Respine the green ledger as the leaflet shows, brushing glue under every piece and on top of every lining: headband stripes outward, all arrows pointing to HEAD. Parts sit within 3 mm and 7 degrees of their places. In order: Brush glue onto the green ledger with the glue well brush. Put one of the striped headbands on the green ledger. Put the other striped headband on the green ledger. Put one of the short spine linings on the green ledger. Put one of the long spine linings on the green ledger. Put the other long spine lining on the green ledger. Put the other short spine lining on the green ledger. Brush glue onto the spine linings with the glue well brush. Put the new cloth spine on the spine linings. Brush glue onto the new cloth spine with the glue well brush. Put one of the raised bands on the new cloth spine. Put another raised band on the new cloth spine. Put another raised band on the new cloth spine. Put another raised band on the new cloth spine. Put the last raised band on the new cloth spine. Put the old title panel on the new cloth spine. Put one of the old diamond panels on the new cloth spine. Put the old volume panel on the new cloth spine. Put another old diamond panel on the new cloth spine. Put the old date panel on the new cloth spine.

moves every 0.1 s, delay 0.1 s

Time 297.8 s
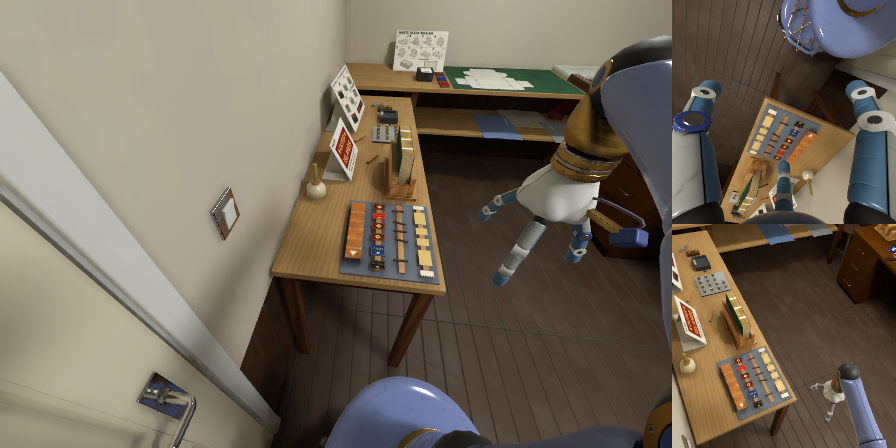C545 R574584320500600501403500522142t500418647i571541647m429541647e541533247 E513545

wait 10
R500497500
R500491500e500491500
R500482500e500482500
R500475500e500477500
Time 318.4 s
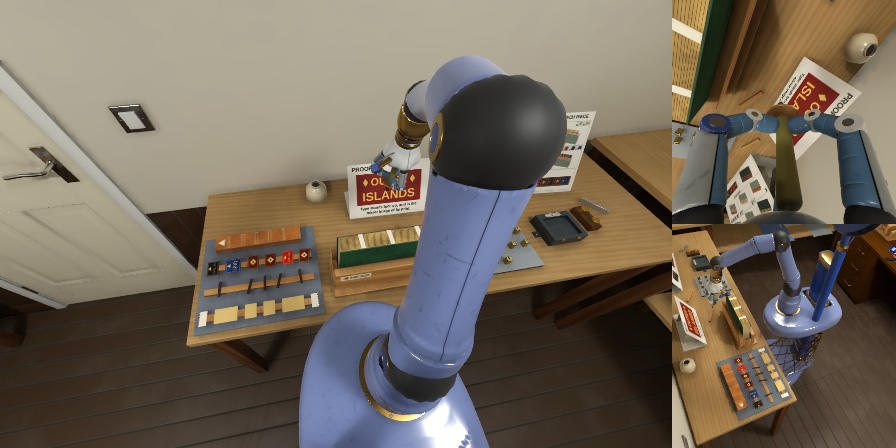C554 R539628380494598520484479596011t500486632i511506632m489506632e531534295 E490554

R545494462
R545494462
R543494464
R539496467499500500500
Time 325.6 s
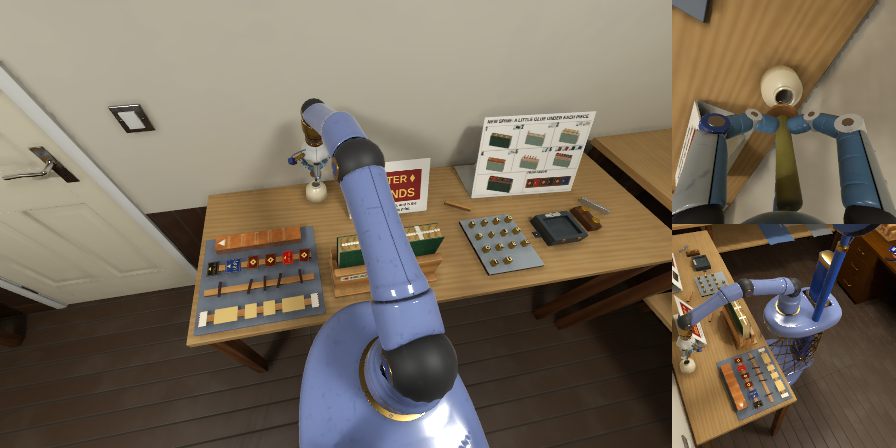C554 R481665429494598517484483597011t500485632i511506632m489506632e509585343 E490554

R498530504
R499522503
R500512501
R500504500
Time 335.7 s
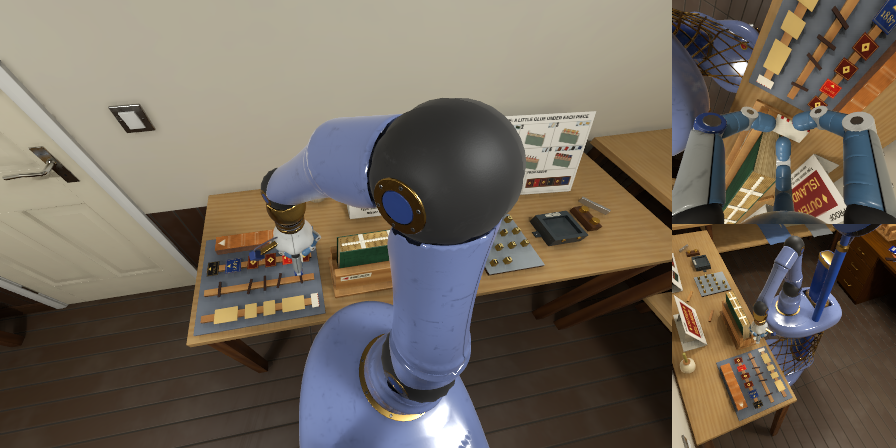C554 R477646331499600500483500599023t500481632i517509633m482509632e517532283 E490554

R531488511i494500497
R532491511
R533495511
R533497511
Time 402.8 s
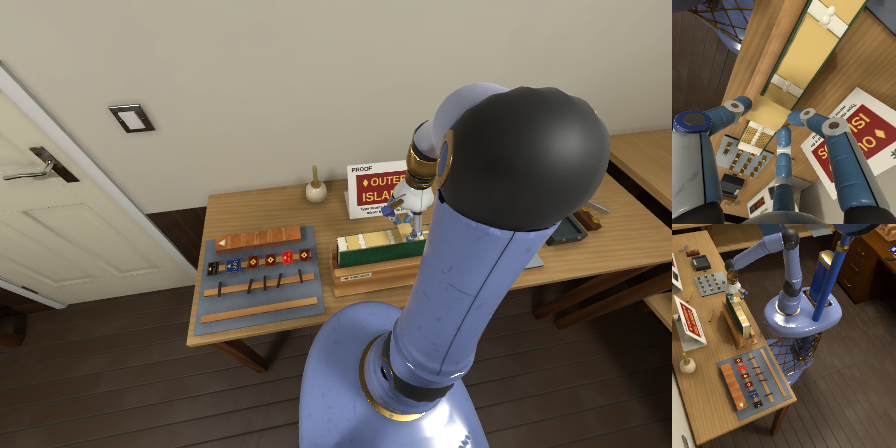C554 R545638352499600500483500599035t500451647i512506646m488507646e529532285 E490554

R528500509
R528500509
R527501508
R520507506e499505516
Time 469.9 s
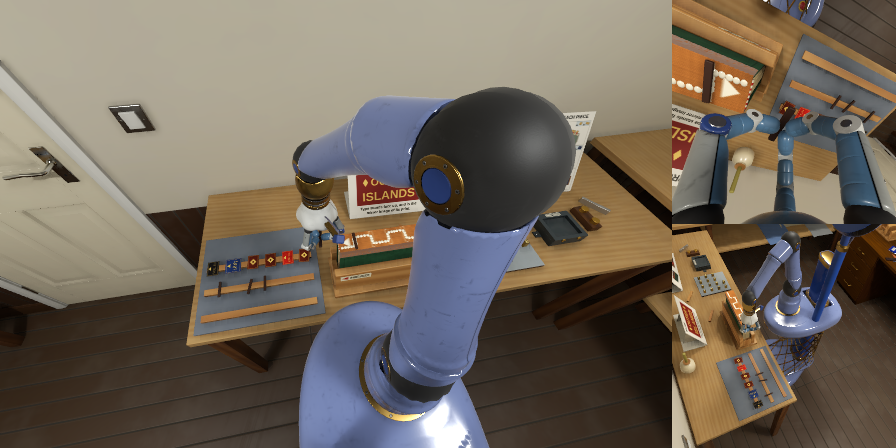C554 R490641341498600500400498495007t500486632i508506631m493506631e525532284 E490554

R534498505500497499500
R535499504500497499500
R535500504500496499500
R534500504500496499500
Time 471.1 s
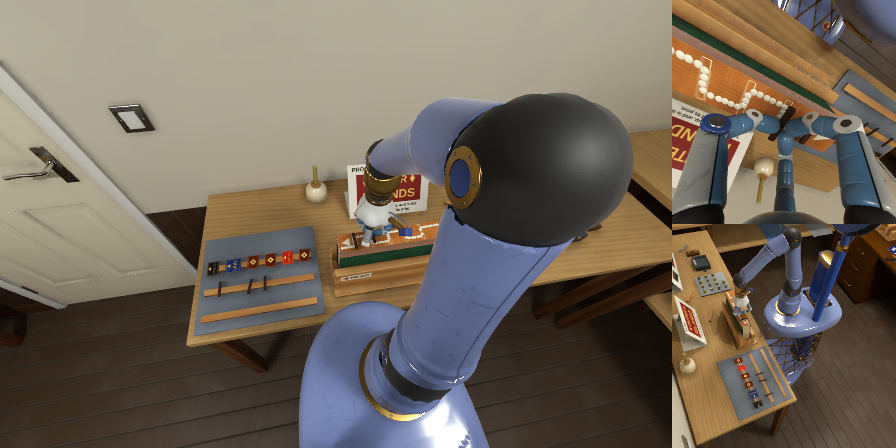C554 R522644345500600500401500485007t500486632i508506631m493506631e530531282 E490554

R500503500
R500506500
R500508500
R500508499
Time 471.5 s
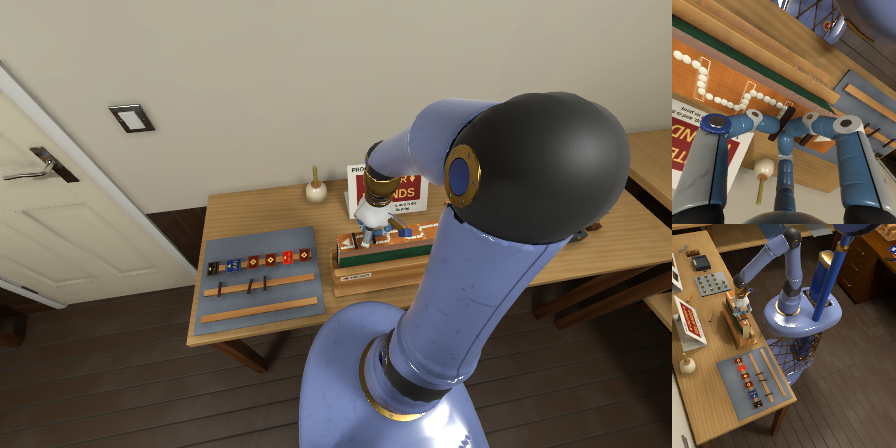C554 R522645345500600500401500485007t500486632i508506631m493506631e530531283 E490554

hold
R500501500
hold
hold
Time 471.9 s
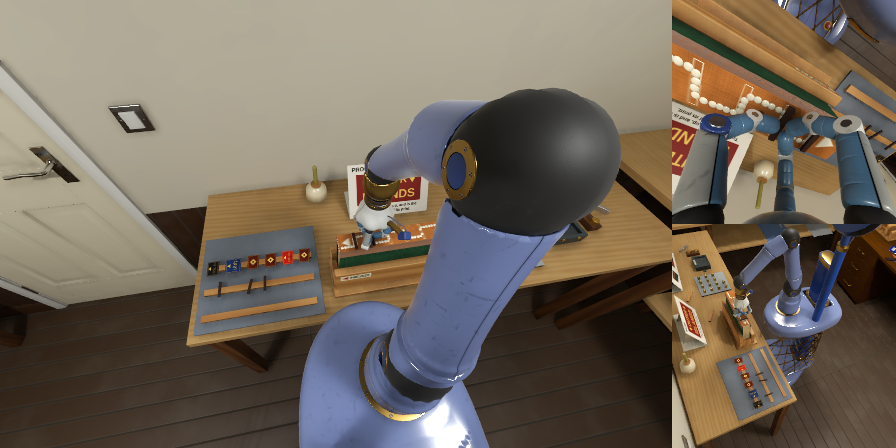C554 R522647345500600500401500485007t500486632i508506631m493506631e530531284 E490554

R500501500
R500503500
hold
hold
hold
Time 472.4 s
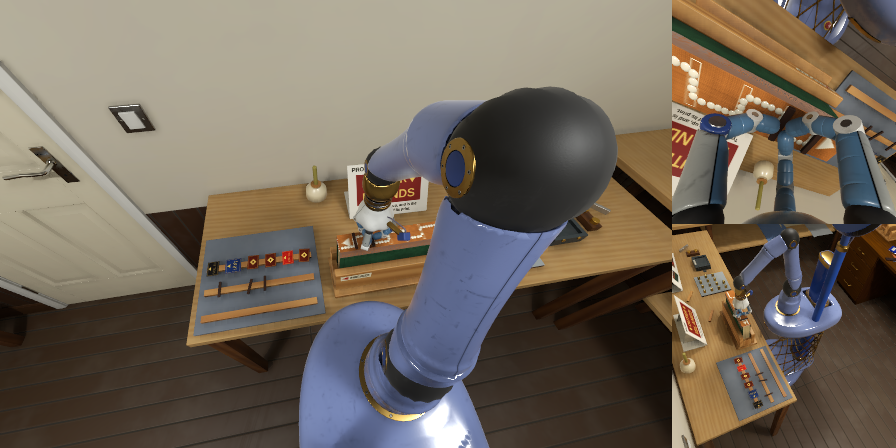C554 R522648345500600500401500485007t500486632i508506631m493506631e530532285 E490554

Rt500502499i499499499m501499499
Rt500500499i499500500m501500500
Rt500499500i501500500m499500500
Rt500498500i502501500m498501500
Rt500497500i503501500m497501500
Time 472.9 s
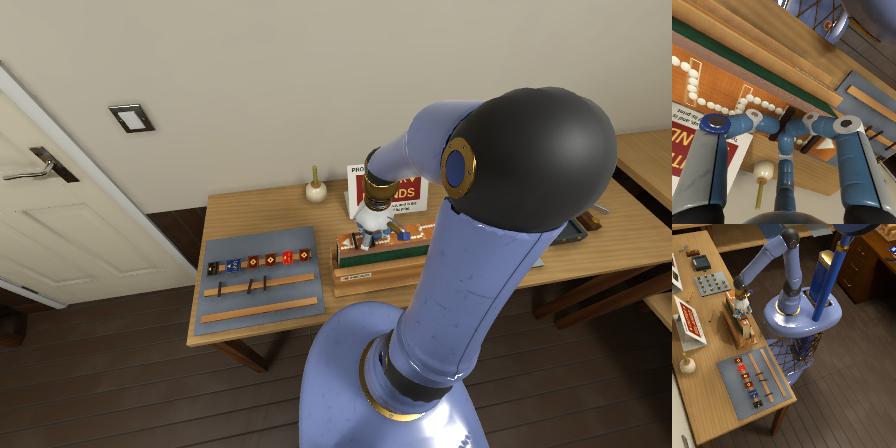C554 R522648345500600500401500485007t500486632i508507631m493507631e530532285 E490554

Rt500497500i503502500m497502500
Ri505502501m494502501
hold
Rt500499501i504501502m495501502
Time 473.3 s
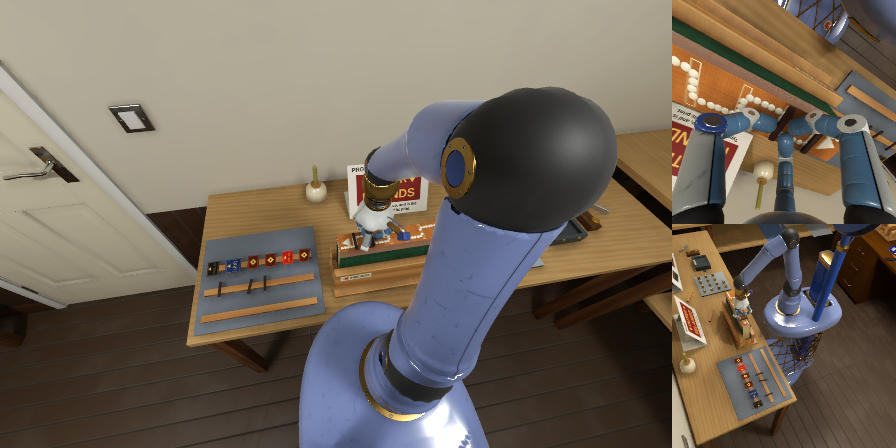C554 R522648345500600500401500485015t500482632i512508631m489508631e530532285 E490554

hold
hold
Rm499500500
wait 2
R499496500
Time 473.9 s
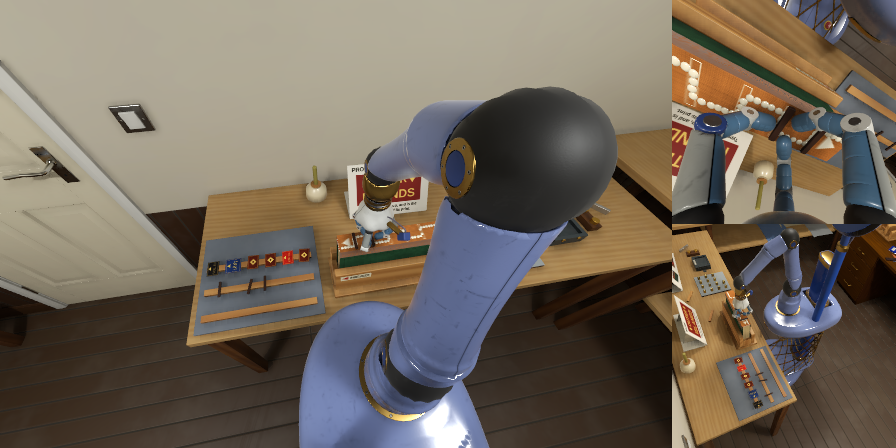C554 R522648345500600500401500485021t500481633i515509633m484509633e530532285 E490554

R497492499
R493494498
R489499498
R491503499
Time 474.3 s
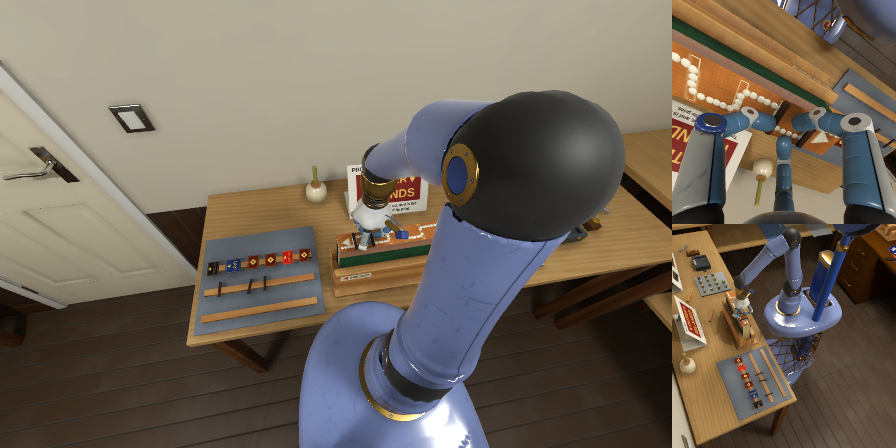C554 R520646345500600500401500485021t500481633i515509633m484509632e530531283 E490554

R496505499
hold
hold
hold
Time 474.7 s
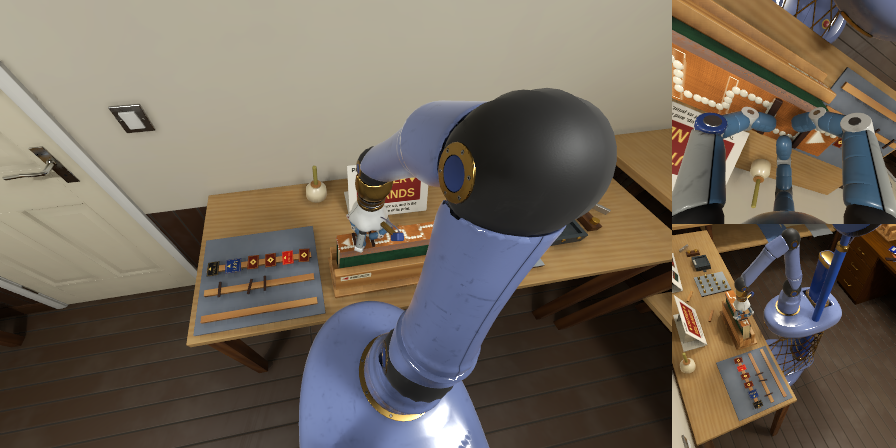C554 R518647345500600500401500485021t500482632i515509633m484509632e529531284 E490554

R500492500
R497483500
R484479498
R468482496
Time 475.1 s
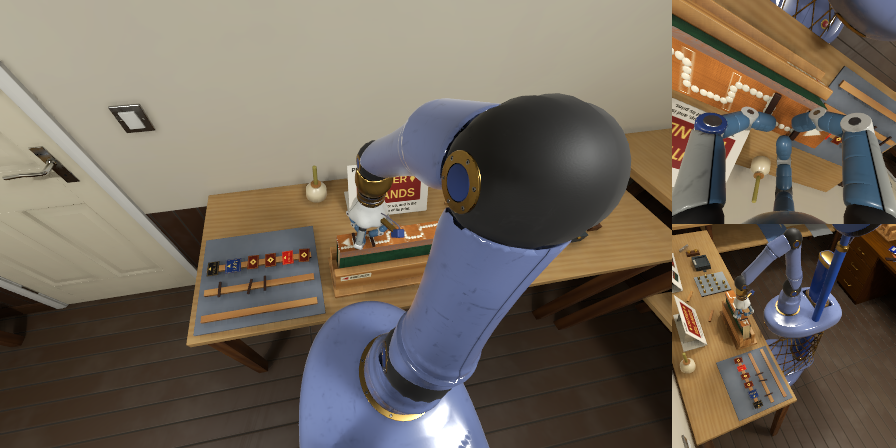C554 R517643344500600500401500485021t500481633i515509633m484509632e529531282 E490554

R456490494499499500500
R450497493499499501500
R448502493
R448506492
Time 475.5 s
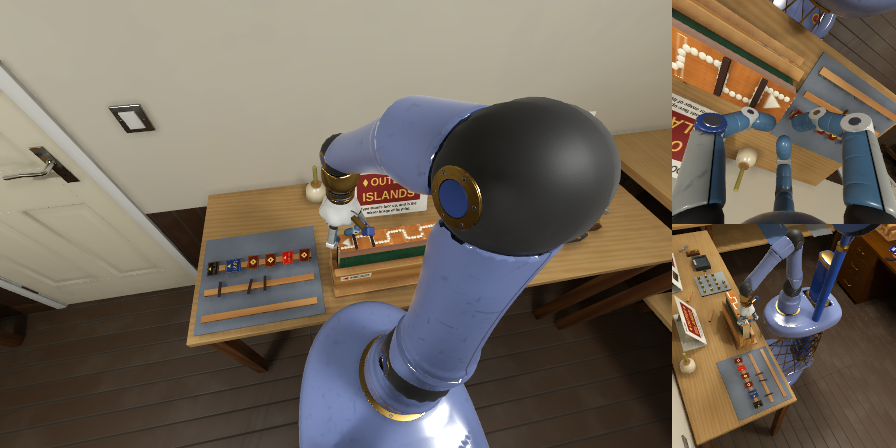C554 R498639342500600500401500484021t500481633i516509633m484509632e527531280 E490554

R449514493
R452523493500500502500
R458531494
R462537494
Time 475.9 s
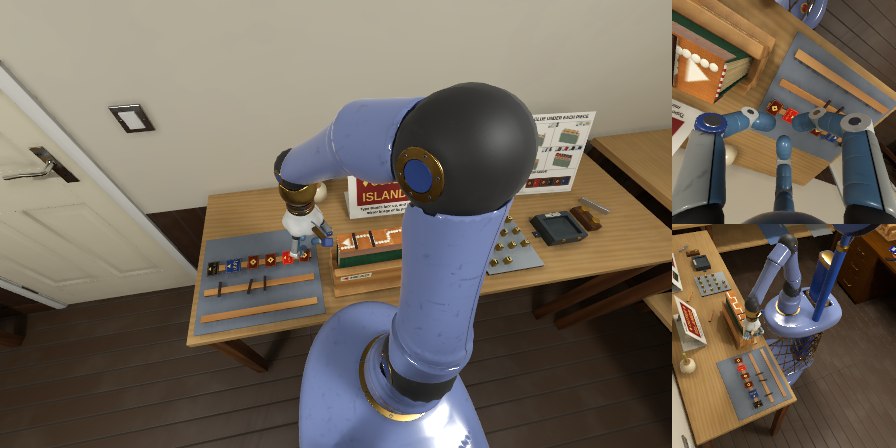C554 R478646339499600499401499484021t500481633i516509633m484509632e522533289 E490554

R464540495
R465541495
R466541495
R466542495500500502500
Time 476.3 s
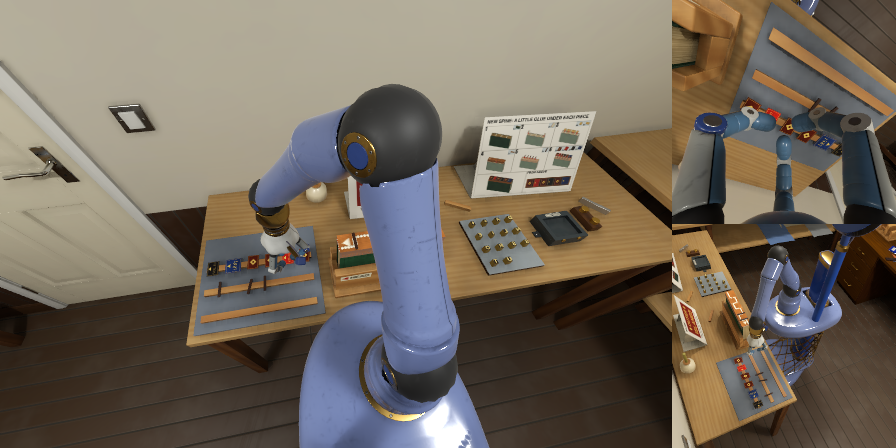C554 R463662337499600499401499484021t500481633i516509633m484509632e511540303 E490554

R466541495
R467541495
R469540495501499501500
R473537496
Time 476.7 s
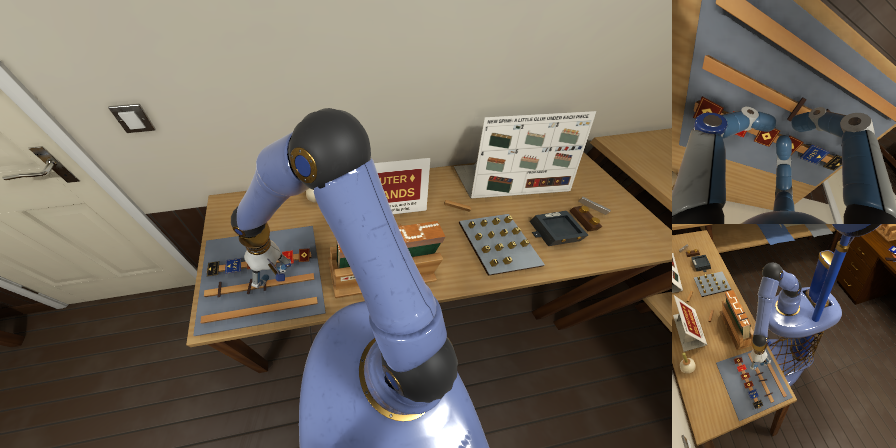C554 R448679335498600498401497484021t500481633i516509633m484509632e497551313 E490554

R482530498
R492522500
R498512500
hold
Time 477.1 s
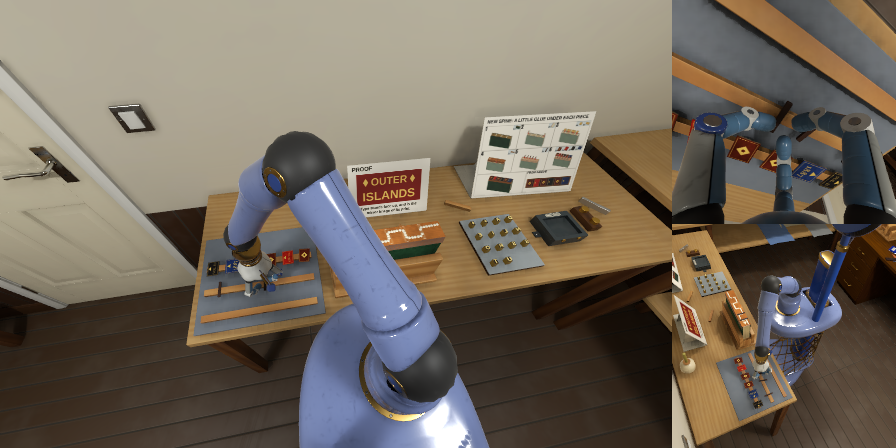C554 R442691334497600499401497483021t500481633i516509633m484509632e487561316 E490554

hold
hold
R500504502500501500500
R500508503500502500500
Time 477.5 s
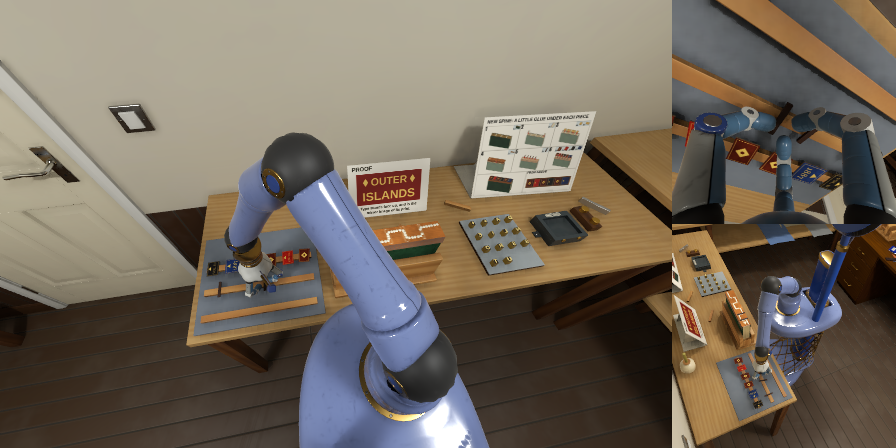C554 R442691334497600499401497483021t500481633i516509633m484509632e486562316 E490554

R500510502
R500509500
hold
hold
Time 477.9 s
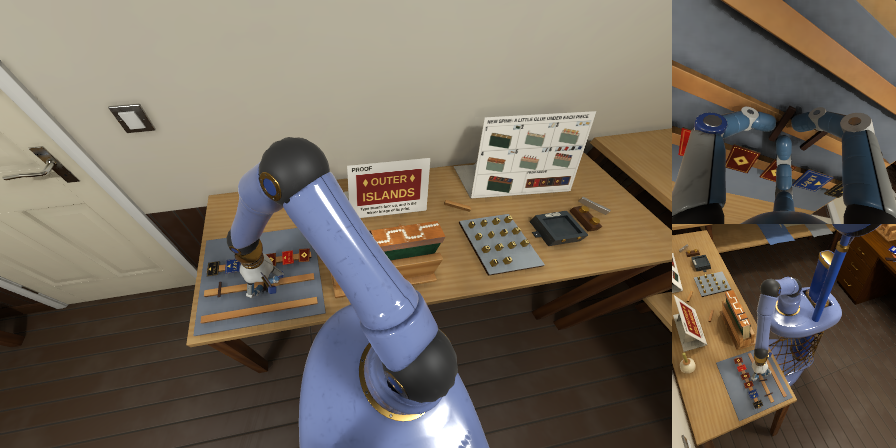C554 R442695335497600499401497485021t500482632i516509633m484509632e484564318 E490554

R500501500
hold
Rt500502500i498498500m502499500
Rt500505500i496497500m504498500
Ri496497500
Rt500504501i497498500m504498500
Rt500499500i498499499m502499499
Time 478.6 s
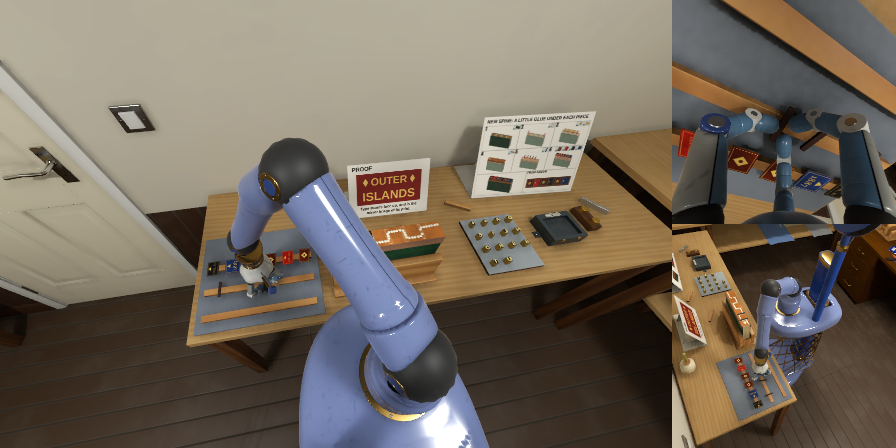C554 R442695335497600499401497485013t500486632i513507633m487508632e484564318 E490554

Rt500501498i496498497m504498497
R500500500m503498497
R500494500t500503499i496498498m503497498
R501486500i497498498
